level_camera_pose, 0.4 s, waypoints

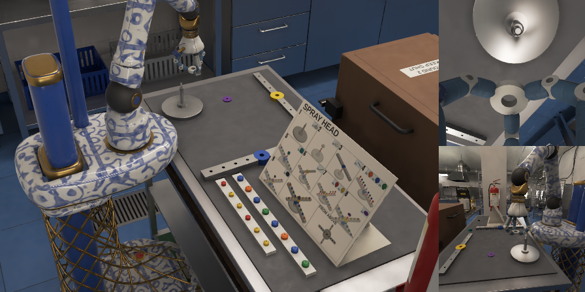R -102 1057 1834, 2 100 2, -43 0 90, 33, tips 0 -27 132, 19 12 132, -20 12 133. Base. Camera 1206, 0 61 79, 100 0 0
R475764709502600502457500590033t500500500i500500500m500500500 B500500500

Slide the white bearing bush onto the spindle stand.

R464764697500600500457500590019t500504498i496497497m505497498
